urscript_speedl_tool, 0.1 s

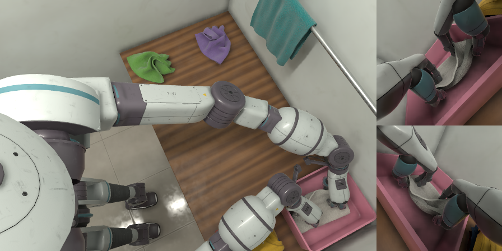R 441 1105 29, 12 99 -3, 77 -11 -63, 30, tips 21 33 153, 31 83 155, 6 83 155. L 564 1107 94, 22 97 -5, -20 9 97, 30, tips 23 -32 153, 30 -83 155, 6 -81 154. Base. Camera 1148, 0 94 33, 100 0 0

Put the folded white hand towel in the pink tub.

speedl(in_tool([0.019, -0.024, -0.009, 0.00, 0.00, 0.00]), a=5) # right
rq_move(156) # right
set_thumb([-0.003, 0.031, -0.002]) # right
set_index([0.011, -0.028, 0.006]) # right
set_middle([0.000, -0.026, -0.002]) # right
speedl(in_tool([0.000, 0.016, -0.002, 0.00, 0.00, 0.00]), a=5) # left
rq_move(153) # left
set_thumb([0.014, -0.022, 0.005]) # left
set_index([0.002, 0.032, 0.014]) # left
set_middle([0.000, 0.019, 0.003]) # left
set_base([0.000, 0.000, 0.00])
